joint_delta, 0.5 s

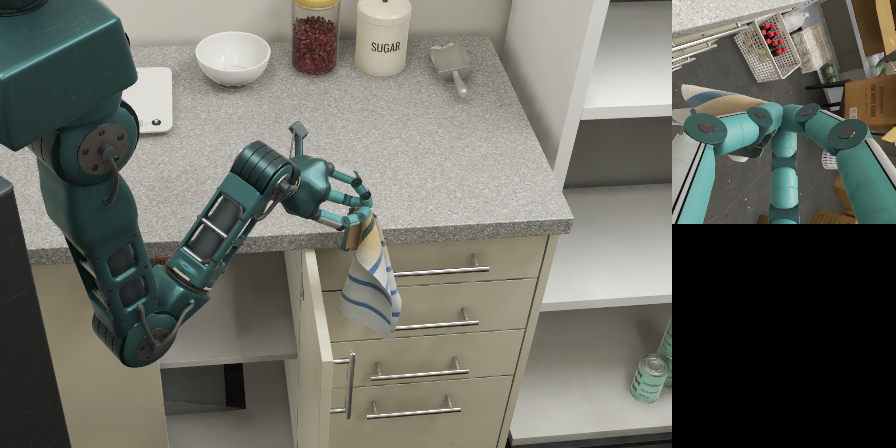R joints 11 0 133 20 -90 71, 508 -91 1061, 72 -45 -53, -24 -87 43, 0, tips 0 -8 152, 3 2 153, -8 5 152. Torso joints 766. Camera -457 -732 2040, 61 43 -66, 61 -79 4

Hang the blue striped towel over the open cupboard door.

R500500500500500500546t500532477i465480462m537479464
